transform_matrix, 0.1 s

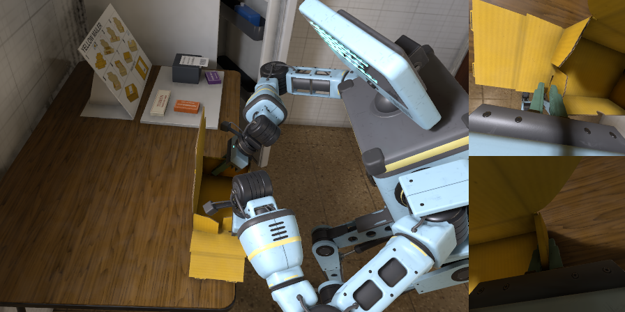R 551 -93 777, 62 0 -79, -1 -100 0, 9. L 483 146 796, 8 -23 -97, 1 -97 24, 12. Base. Camera 533 767 1577, -3 -76 -65, -100 -3 8
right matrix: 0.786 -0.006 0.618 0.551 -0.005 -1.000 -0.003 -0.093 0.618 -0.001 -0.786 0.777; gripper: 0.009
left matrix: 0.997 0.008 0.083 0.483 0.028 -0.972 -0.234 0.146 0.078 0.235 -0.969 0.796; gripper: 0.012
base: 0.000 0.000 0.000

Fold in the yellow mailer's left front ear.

right matrix: 0.785 0.008 0.619 0.550 0.005 -1.000 0.006 -0.092 0.619 -0.002 -0.785 0.777; gripper: 0.005
left matrix: 0.996 0.007 0.088 0.485 0.023 -0.983 -0.184 0.109 0.085 0.186 -0.979 0.796
